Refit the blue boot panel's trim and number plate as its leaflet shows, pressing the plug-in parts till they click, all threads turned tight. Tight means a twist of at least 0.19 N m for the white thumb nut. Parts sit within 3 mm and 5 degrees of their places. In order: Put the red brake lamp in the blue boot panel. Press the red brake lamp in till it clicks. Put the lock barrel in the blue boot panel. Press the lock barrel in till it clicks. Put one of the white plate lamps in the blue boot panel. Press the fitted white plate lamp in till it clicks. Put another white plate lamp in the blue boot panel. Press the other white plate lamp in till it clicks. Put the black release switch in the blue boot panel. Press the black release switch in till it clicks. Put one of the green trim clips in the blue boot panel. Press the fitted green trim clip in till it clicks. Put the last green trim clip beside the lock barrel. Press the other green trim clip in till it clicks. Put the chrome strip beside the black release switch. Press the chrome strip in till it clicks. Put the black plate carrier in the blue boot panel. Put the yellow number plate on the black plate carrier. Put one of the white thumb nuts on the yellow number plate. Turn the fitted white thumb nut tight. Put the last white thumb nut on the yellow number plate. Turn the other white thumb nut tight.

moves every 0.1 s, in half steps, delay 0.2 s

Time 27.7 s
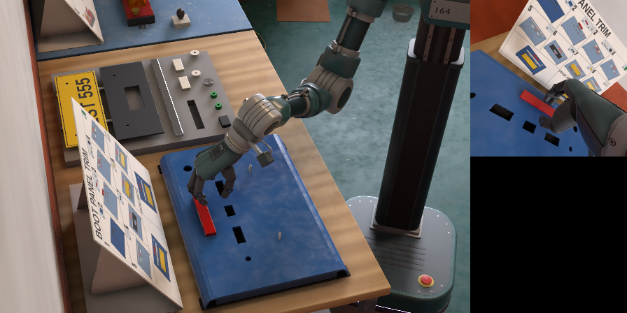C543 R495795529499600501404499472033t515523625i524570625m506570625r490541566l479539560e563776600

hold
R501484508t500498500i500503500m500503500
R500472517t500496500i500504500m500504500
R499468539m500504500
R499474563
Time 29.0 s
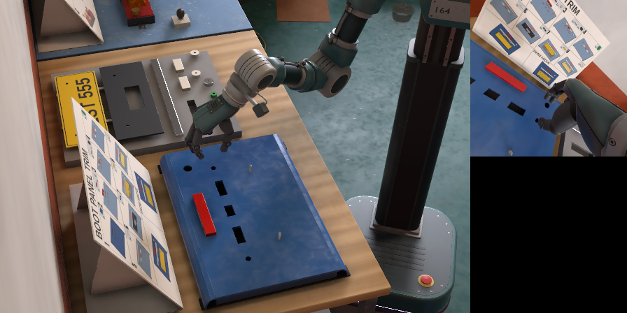C543 R493789566499600501404499472041t515519625i524574625m506575625r490541566l479539560e567781629

R495500617
R496500615
R496500615e524488579
R495498617500500500500
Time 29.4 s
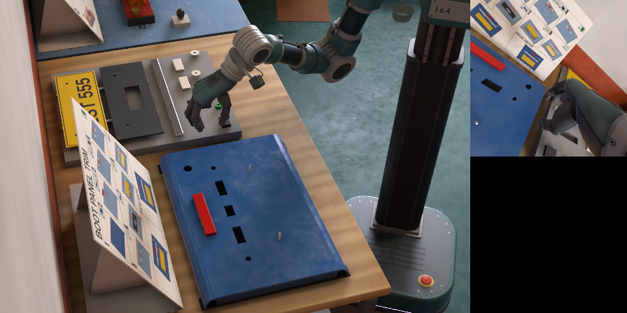C543 R491789586499600501404499472041t515519625i524574625m506575625r490541566l479539560e571781640

R495498617
R496498615498502499500
R496500615
R496500615
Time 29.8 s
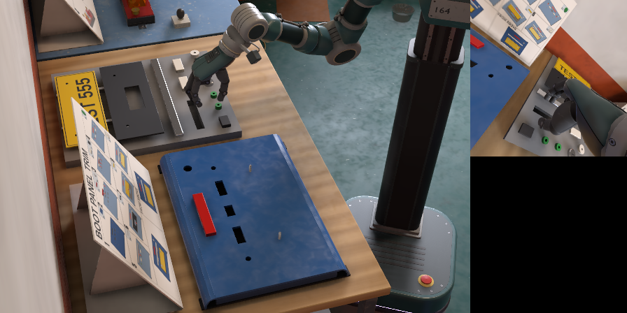C543 R490789612499600500404499472041t515519625i524574625m506575625r490541566l479539560e579777659

R496502615
R495504613
R497518604
R497534589
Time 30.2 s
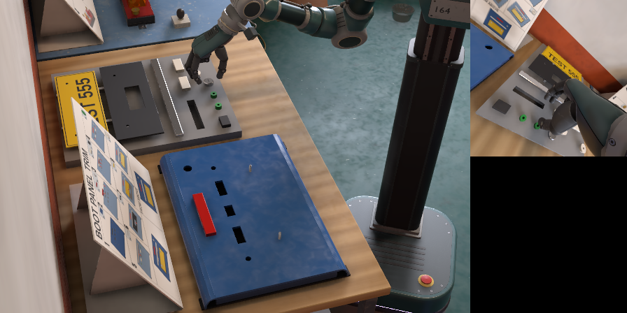C543 R489789636500600500404500473041t515519625i524574625m506575625r490541566l479539560e585773670

R499548563
R499554536
R501548513
R502534501
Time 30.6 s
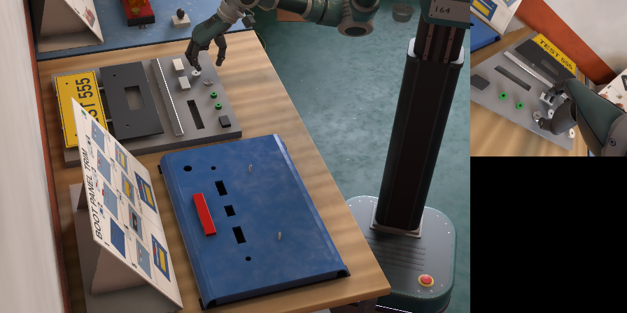C543 R488795651500600500404500473041t515519625i524574625m506575625r490541566l479539560e589770674

R502516497
hold
hold
hold
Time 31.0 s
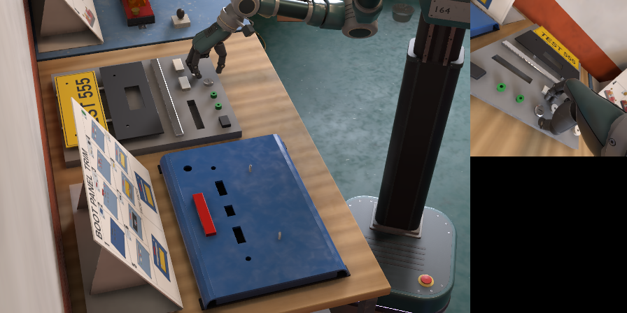C543 R488803653500600500404500473041t515519625i524574625m506575625r490541566l479539560e592771672

hold
hold
R501500496
hold
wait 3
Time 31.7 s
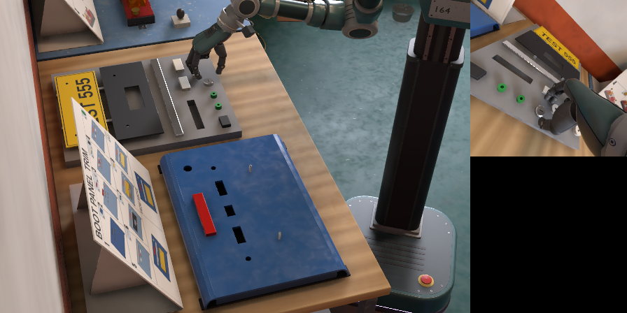C543 R488803653500600500404500473041t515519625i524574625m506575625r490541566l479539560e591771672

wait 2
R502508497
R502516497
R502526497500498500500
R501528498
R501526498
R501518498
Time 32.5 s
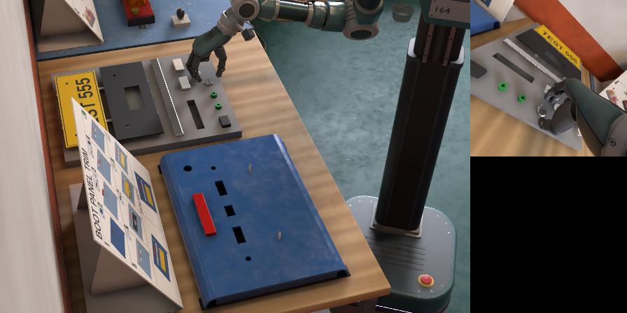C543 R488806653500600500404500472041t515519625i524574625m506575625r490541566l479539560e592772671

hold
hold
hold
Rt500504500i500497500m500498500
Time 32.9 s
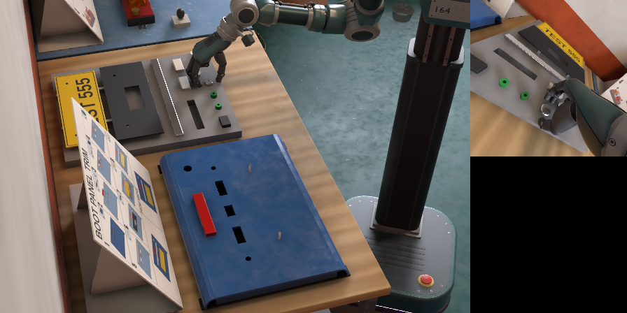C543 R488809653500600500404500472041t515519625i524574625m506575625r490541566l479539560e593772671

Rt500506500i500495500m500495500
hold
Rt500506500i500495500m500495500
Rt500505500i500495500m500495500
Rt500506500i500495500m500495500
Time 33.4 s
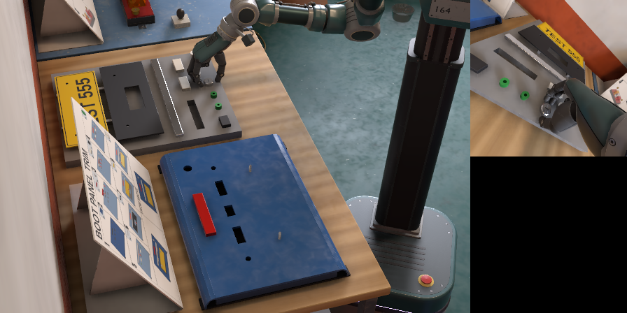C543 R488809653500600500404500472031t515523625i524569625m506570625r490541566l479539560e592772671

Rt500506499i500495500m500495500
R501504498t500507499i500495500m500495500
Rt500504500i500495500m500495500
Rt500505499i500498499m500499499r500500499
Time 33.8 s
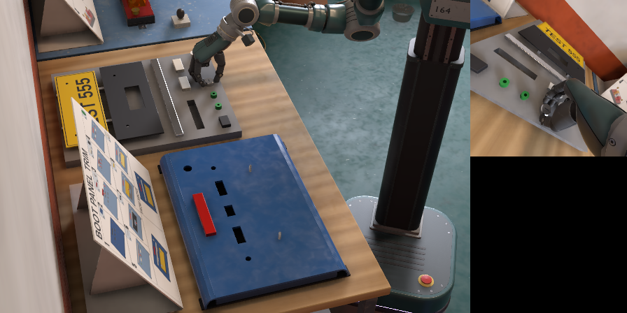C543 R488809653500600500404500472023t515526625i524564626m506564625r490541566l479539560e592772671

Rt500510497i499497498m500498498r500500497l500501498
Rt501512497i499496498m500497498l501500497
Rr500500497l501500497
Ri499495499m500495499r500500497l501500497
Rr500500497
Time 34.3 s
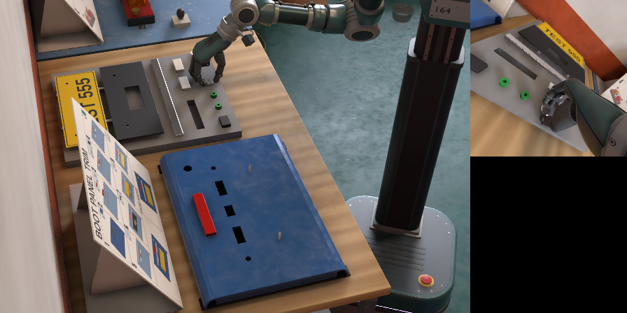C543 R488809653500600500404500472021t515527624i524563625m506564625r490541564l479539557e592772671

Rr500500497l500500498
Rr500500497l500500498
hold
R502498497r500501497l500501498
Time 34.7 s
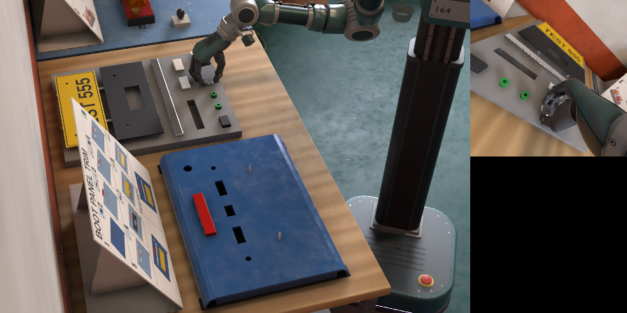C543 R488809653500600500404500472021t515527624i523563625m506564625r490540560l479539555e592772671

R502492497
R501484498
R501476498m500495498r499501499l500501499
R501468498e490498500
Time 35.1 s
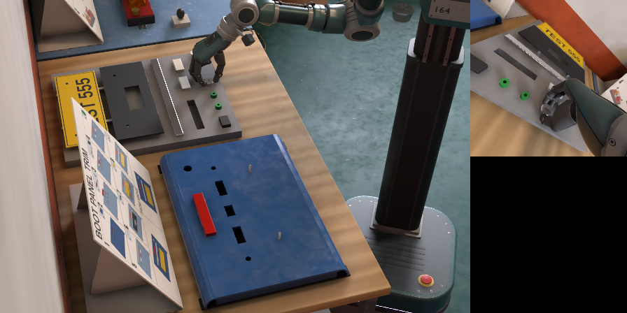C543 R488808653500600500404500472021t515528624i523563625m506564625r491541557l479540552e592772671

R501458498
R498446489r500501499l500501499
R497436473
R494442446
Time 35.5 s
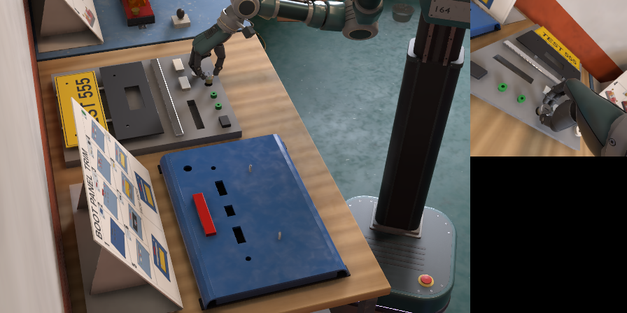C543 R488800652500600500404500472021t515528624i523563625m507564625r490542556l478541551e591771672

R492464415
R490486391
R487496382
R488500383
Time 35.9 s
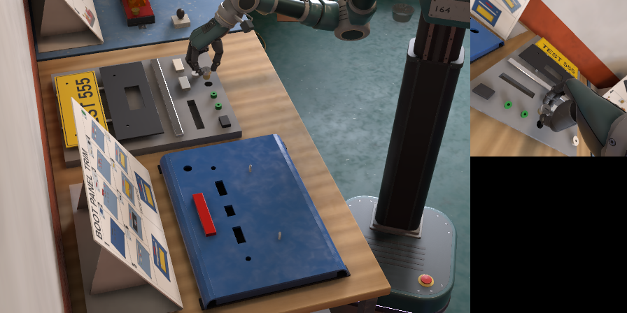C543 R487793640500600500404500472021t515528624i523563625m507564625r490543556l478542551e586772671

R487500385
R489500386
R489498386
R490498384
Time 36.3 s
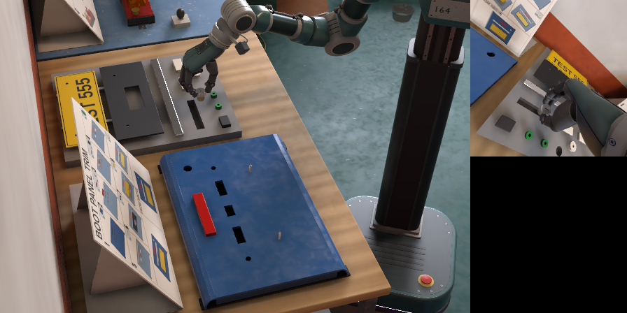C543 R484792617500600500404500472021t515528624i523563625m507564625r490543556l478542551e577776660

R490498384
R489498386
R489498386
R489498389
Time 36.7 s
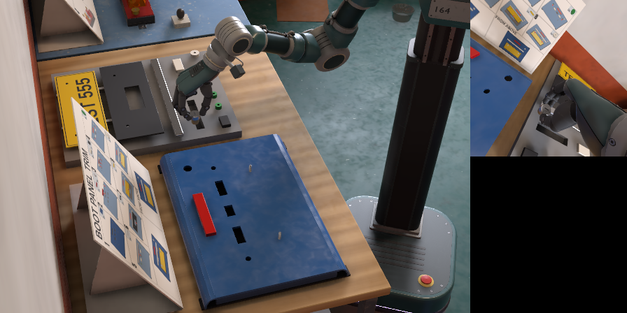C543 R481792592500600500404500472021t515528624i523563625m507564625r490543556l478542551e566779643

R491498393
R494506409
R496522433
R498530462
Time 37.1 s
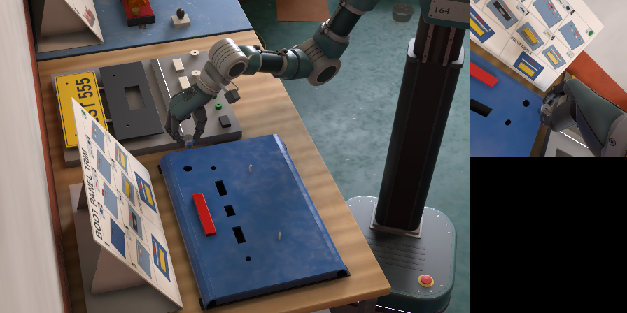C543 R478793570500600500404500472021t515528624i523563625m507564625r490543556l478542551e559778628

R501528486
R502520497
hold
hold
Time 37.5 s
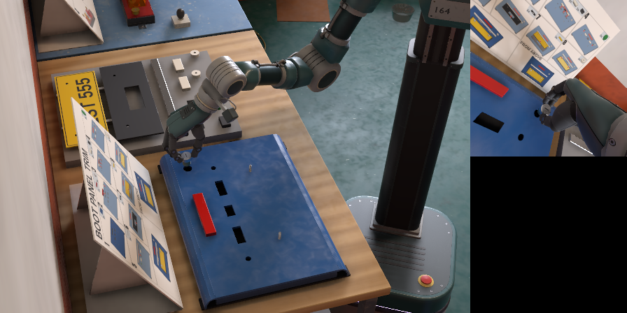C543 R477798565500600500404500472021t515528624i523563625m507564625r490543556l478542551e559778625

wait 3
R502498504
R504498505
hold
hold
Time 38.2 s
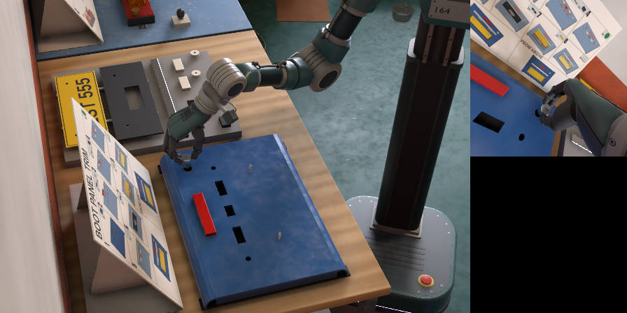C543 R477799565499600500404499472021t515528624i523563625m507564625r490543556l478542551e560778626

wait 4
R502502501500498500500
R504506501
R504506501500498500500
R504504501
R502502501
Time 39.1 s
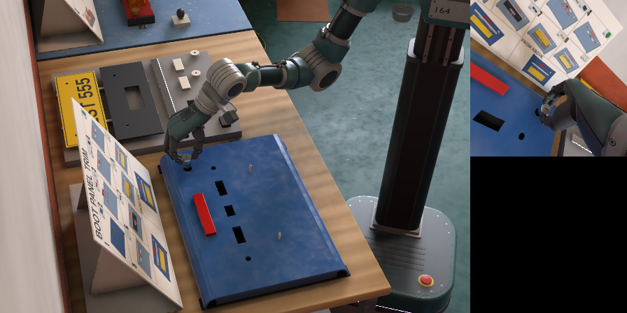C543 R478800565500600500404500471021t515528624i523563625m507564625r490543556l478542551e560779626

hold
hold
hold
hold
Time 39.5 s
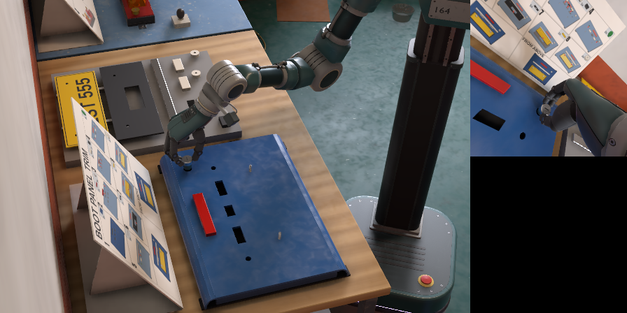C543 R478801565500600500404500471021t515528624i523563625m507564625r490543556l478542551e560779626

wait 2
R503500502
R503504502t500510498i500495499m499494497
R502504501
R502504501
R503502500
R503502502
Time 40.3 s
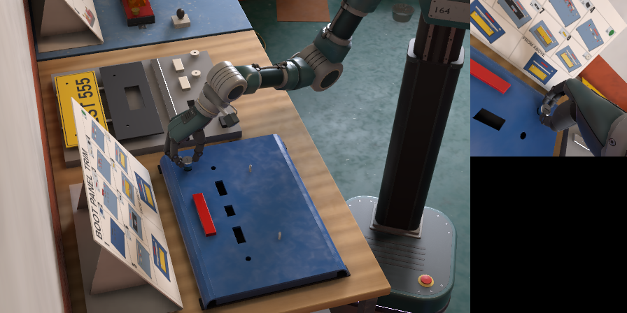C543 R478802565500600500404500471021t515527625i524563626m506563625r490543556l478542551e560779626

R502500501
R502500501
hold
hold
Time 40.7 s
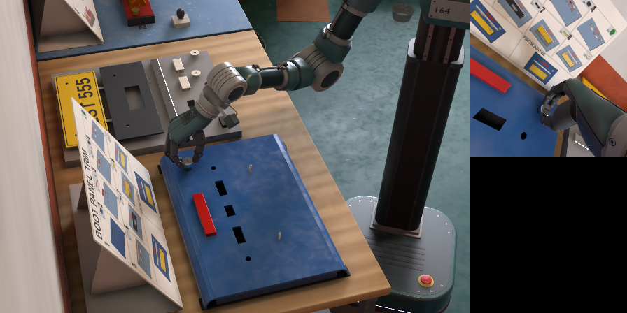C543 R478802565500600500404500471021t515527625i524563626m506563625r490543556l478542551e561779626

hold
R503502502t501511497m500496498
R503506502
R503510502
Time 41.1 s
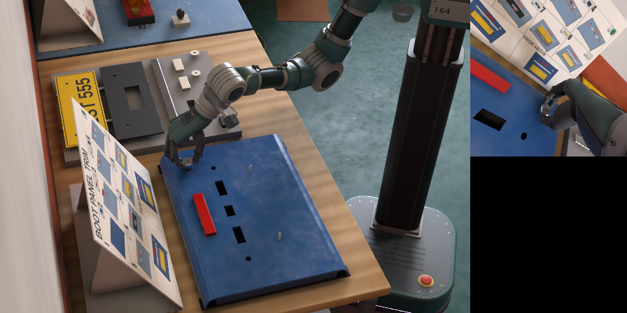C543 R478803565500600500404500471021t515527625i524563626m506563625r490543556l478542551e561779626

R502510501
hold
hold
hold
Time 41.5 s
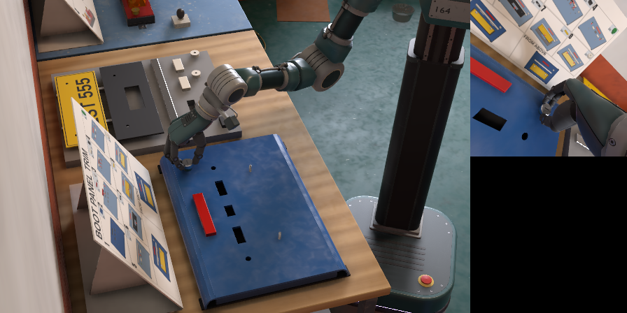C543 R478804565499600500404499471021t515528624i524563626m506563624r490543556l478542551e561779626

R503502502
hold
Rt500505499i499498499m500498499
Rt500499500i500499500m500499500
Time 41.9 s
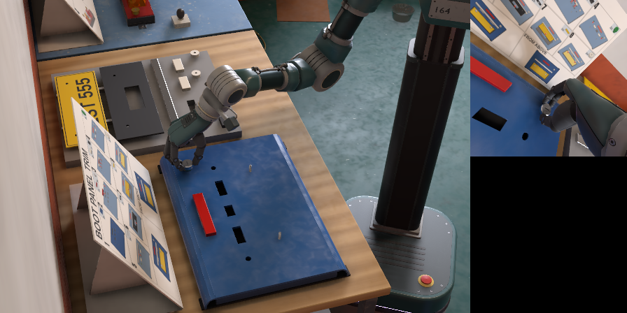C543 R478804565500600500404500471021t515528624i524563626m506563624r490543556l478542551e561779626

Ri500501500m500501500
Rt500499500i500502500m500502500
Rt500498500i500503500m500503500
Rt500497500i500503500m500503500
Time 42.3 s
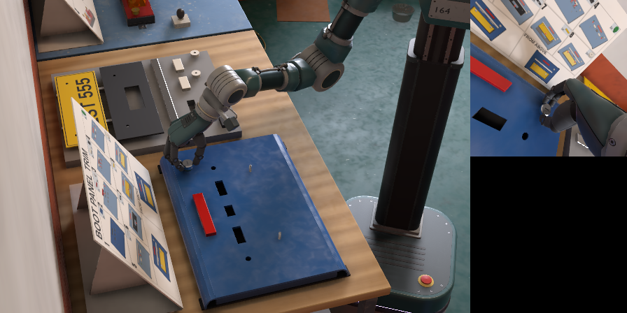C543 R478804565500600500404500471025t515526624i524565626m506565624r490543556l478542551e561779627

Rt500495500i500507500m500505500r500500503l500499503
Rt500497500r500499504
Rm500503501r500498507l501498506
Rl500499503
R502490501r500500503l500500503
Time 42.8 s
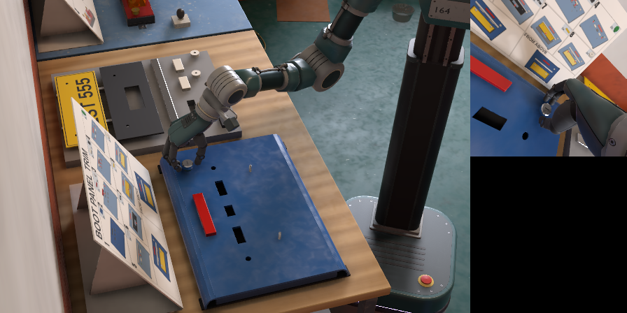C543 R478805565500600500404500471034t515522624i524571626m506570624r490542558l478541553e561779627

R502478501m500501500r500500502l500500502
R509472504r500500502
R523480506
R533492509r500500502l501500501
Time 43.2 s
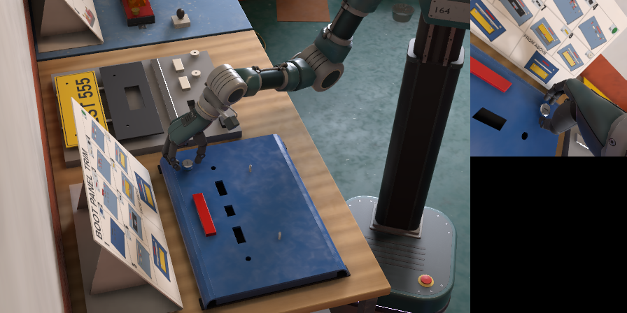C543 R478803565500600500404500471036t515521624i524572626m506571625r490541564l478540557e561779626

R533504509
R524510508
R512514504l500499501
R503516502
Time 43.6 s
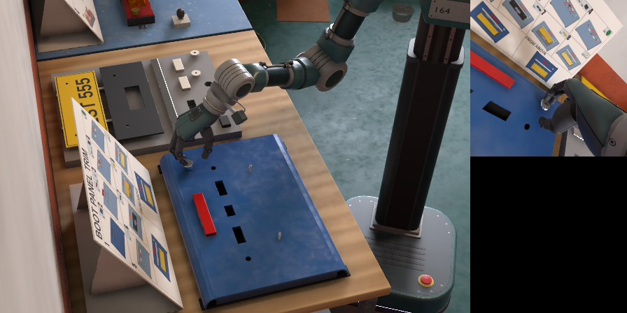C543 R483801567499600500404499471036t515521624i524572626m506572625r490541566l479540559e564780628

R502520501i499500500
R503526502i499500500m501500500
R505530504m501500501
R506530505
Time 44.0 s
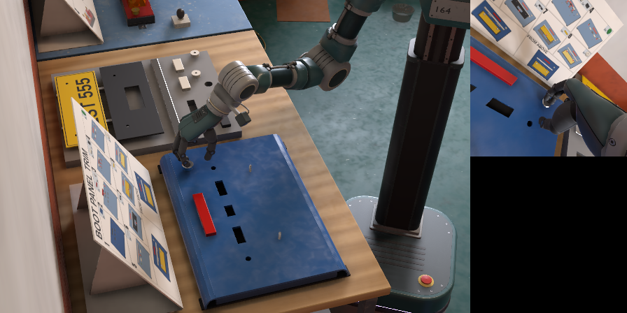C543 R483802567498600499404498471036t515521624i524572625m506572625r490541566l479539560e565780629

hold
R505514504m500502501
R505498504
R505478504
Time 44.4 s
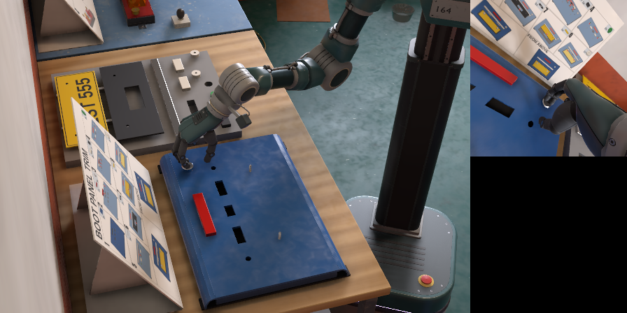C543 R483804567497600499404497471035t515521624i524572625m506571625r490541566l479539560e566781629

R503460502502500497500m500501501
R503452500
R504462501m500499500
R503476502
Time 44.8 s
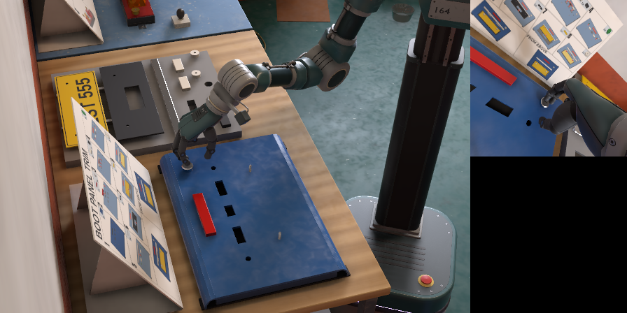C543 R484799567499600500404499471036t515521624i523572625m506573626r490541566l479539560e564780628

R502488501
hold
R502498501
hold
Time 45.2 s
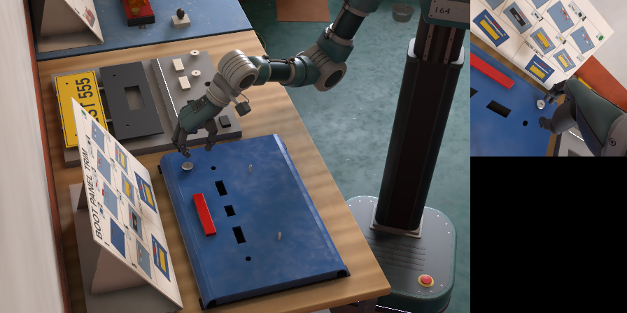C543 R484795567500600500404500471036t515521624i523572625m506572626r490541566l479539560e563780628

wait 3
R501486506t500499500i500501500m500501500
R501472513
R497466535
R493474557
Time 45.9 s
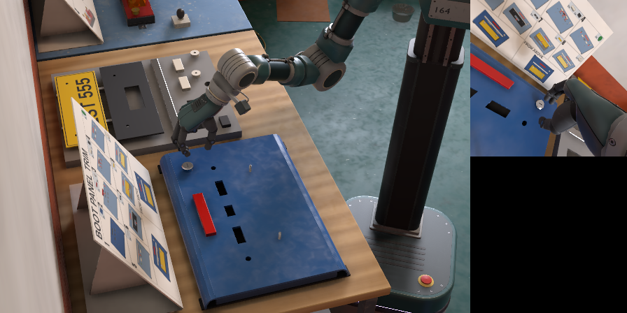C543 R484793568500600500404500471036t515521624i523572625m506572626r490541566l479539560e563780628

R490484582
R489492598
R486496608
R485498610
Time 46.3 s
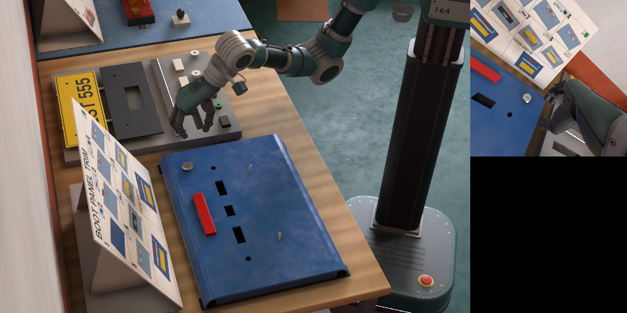C543 R482789580500600500404500471037t515520624i523573625m506573626r490541566l479539560e562779633

R485498610499500502500
R486500611
R486500611
R486500611500502500500
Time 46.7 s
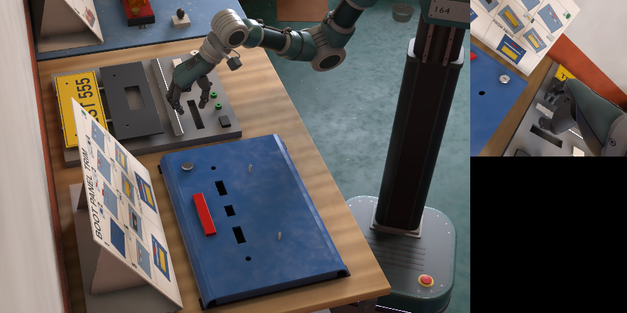C543 R478789605499600500404499470037t515520624i523573625m506573626r490541566l479539560e567778649

R486500611
R485500610
R485500610
R484504607
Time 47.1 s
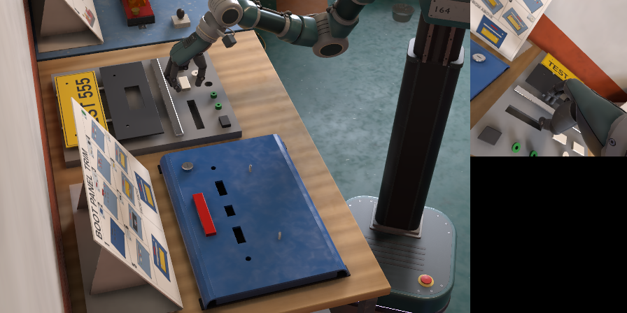C543 R476789624499600499404499471037t515520624i523573625m506573626r490541566l479539560e569775658

R487522597
R491540580500502503500
R496552554
R499554529
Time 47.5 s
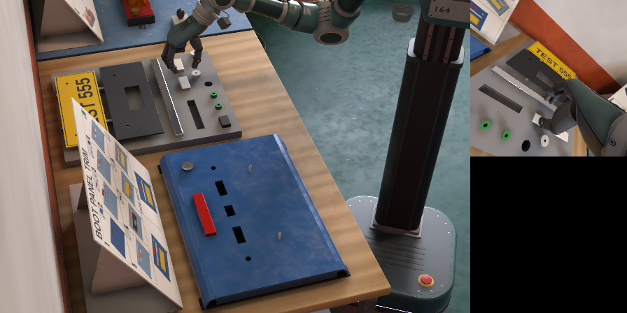C543 R472793647499600499404499471037t515520624i523573625m506573626r490541566l479539560e573772667

R500544510
R502532501
R501514498
hold
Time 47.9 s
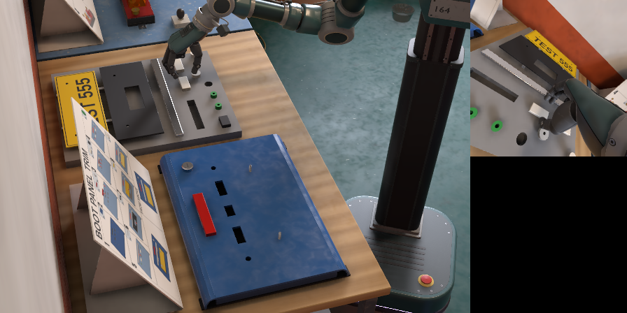C543 R472801651498600499404498472037t515520624i523573625m506573626r490541566l479539560e575772667

hold
hold
R501500498
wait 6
R501500496
hold
hold
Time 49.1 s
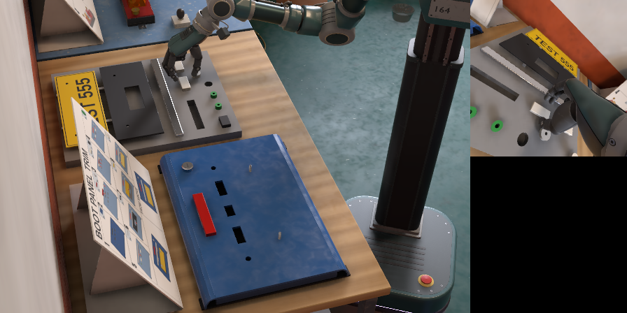C543 R472803651498600500404498472037t515520624i523573625m506573626r490541566l479539560e576773667

hold
R501506498
R501516498
R501524498
R501528498
